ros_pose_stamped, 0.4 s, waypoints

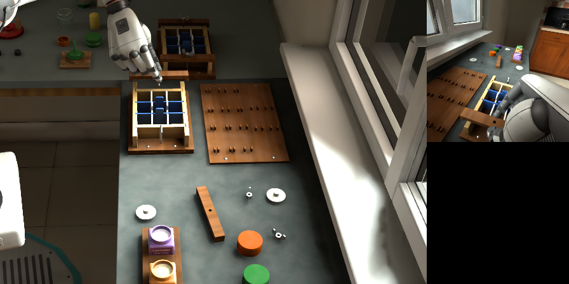R 598 234 92, 45 -9 -89, -20 -98 0, 6, tips 21 47 177, 22 86 178, 9 64 89, -15 60 80, -31 59 72. Base. Camera 273 -1226 1131, 25 72 -65, 96 -28 5
pose: {position: {x: 0.5977, y: 0.2336, z: 0.0917}, orientation: {x: 0.967, y: -0.099, z: 0.234, w: 0.024}}
gripper: {position: 0.0063}
thumb: {thumb_x: 0.0214, thumb_y: 0.0475, thumb_z: 0.1765}
index: {index_x: 0.0219, index_y: 0.0863, index_z: 0.1781}
middle: {middle_x: 0.0094, middle_y: 0.0638, middle_z: 0.0893}
ring: {ring_x: -0.0146, ring_y: 0.0602, ring_z: 0.0799}
little: {little_x: -0.0314, little_y: 0.0591, little_z: 0.0722}
base: {forward: 0.0000, left: 0.0000, turn_left: 0.000}

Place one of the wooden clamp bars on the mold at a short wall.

pose: {position: {x: 0.5977, y: 0.2340, z: 0.0822}, orientation: {x: 0.967, y: -0.099, z: 0.234, w: 0.024}}
gripper: {position: 0.0000}
thumb: {thumb_x: 0.0242, thumb_y: 0.0715, thumb_z: 0.1684}
index: {index_x: 0.0259, index_y: 0.0626, index_z: 0.1700}
middle: {middle_x: 0.0093, middle_y: 0.0638, middle_z: 0.0892}
ring: {ring_x: -0.0149, ring_y: 0.0605, ring_z: 0.0798}
little: {little_x: -0.0308, little_y: 0.0590, little_z: 0.0720}
base: {forward: 0.0002, left: 0.0000, turn_left: 0.000}
